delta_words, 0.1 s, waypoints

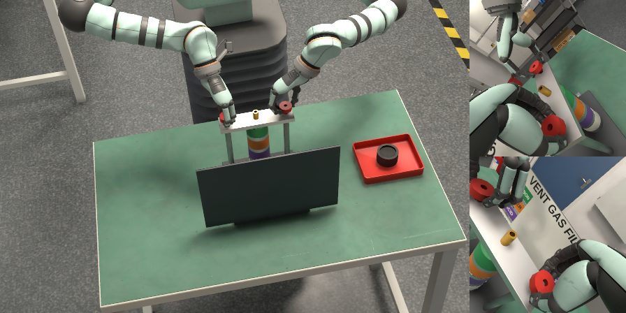R -121 1253 1246, 0 100 1, 41 1 -91, 23, tips 12 22 104, 18 58 105, 3 58 105. L 28 1253 1270, 1 100 0, 94 -1 34, 24, tips 14 -22 104, 17 -58 105, 3 -58 104. Base. Camera 1479, -6 75 66, 100 8 0

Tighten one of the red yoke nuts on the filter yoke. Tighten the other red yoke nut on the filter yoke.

R right 1 tipnear 1 cw 29 close 15t503509498i499493499m500496499 L right 1 up 1 near 1 cw 30 close 14t500486496i500511497m500504499 B501500500
